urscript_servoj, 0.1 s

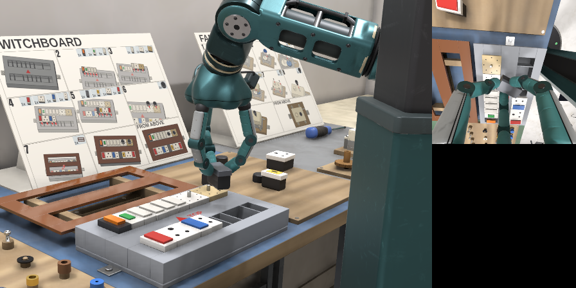R joints -74 -13 117 -33 -80 -126, 211 230 94, 1 -1 -100, -95 -32 -1, 21, tips 0 -17 151, 18 10 151, -16 9 151. Torso joints 808. Base. Camera -674 336 340, 97 -11 -23, -11 -99 4
servoj([-1.2881, -0.2306, 2.0454, -0.5808, -1.4016, -2.2030])
rq_move(219)
set_thumb([0.000, -0.017, 0.151])
set_index([0.018, 0.010, 0.151])
set_middle([-0.016, 0.009, 0.151])
set_torso([0.808])
set_base([0.000, 0.000, 0.0000])

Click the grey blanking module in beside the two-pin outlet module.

servoj([-1.4715, -0.2969, 2.0533, -0.5159, -1.2702, -2.3031])
rq_move(244)
set_thumb([0.000, -0.007, 0.146])
set_index([0.003, 0.002, 0.143])
set_middle([-0.002, 0.001, 0.143])
set_base([0.000, 0.000, -0.0001])
